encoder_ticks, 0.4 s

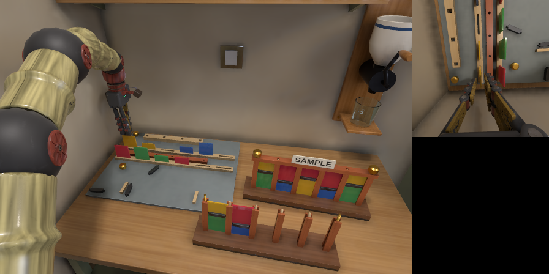R joints -49 50 16 49 0 65 -72, 555 597 933, 0 0 -100, -86 -50 0, 20. Torso joints 217. Base. Camera 119 -228 1490, 61 55 -57, 66 -75 -2
1495,2614,2225,2603,2049,2790,1232,20,217,0,0,2048

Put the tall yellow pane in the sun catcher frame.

1494,2615,2228,2604,2048,2782,1230,20,217,0,0,2048
